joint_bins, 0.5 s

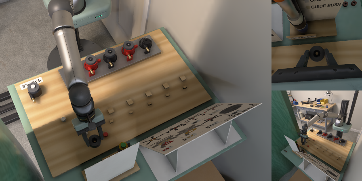R joints 25 61 20 44 -12 51 -14, 809 -220 873, 44 0 -90, -1 -100 0, 47. Torso joints 422. Camera 1214 -358 1988, -41 30 -86, 49 87 7

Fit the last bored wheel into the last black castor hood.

126 65 131 232 122 87 162 84 129
